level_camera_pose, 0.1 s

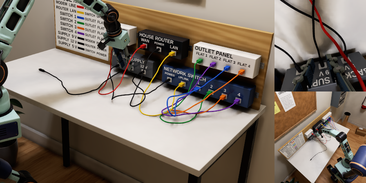R -29 613 1674, 26 90 35, -81 0 59, 32. Base. Camera 1492, 2 41 91, 100 -4 0
R493653669526590535419500559032 B500500500

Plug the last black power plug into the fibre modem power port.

R486649660526590535419500559032
